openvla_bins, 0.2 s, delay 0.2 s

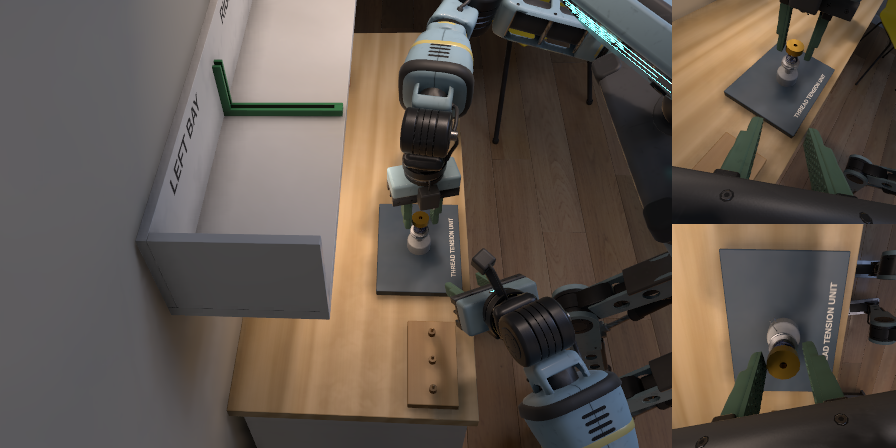R 147 -10 1175, 6 61 79, 98 -18 6, 37. L 202 95 1043, -23 -19 95, 94 -29 17, 42. Base. Camera 1020, -6 -62 -78

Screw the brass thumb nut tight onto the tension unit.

128 128 128 126 113 109 98 128 128 128 128 128 128 96 128 128 128
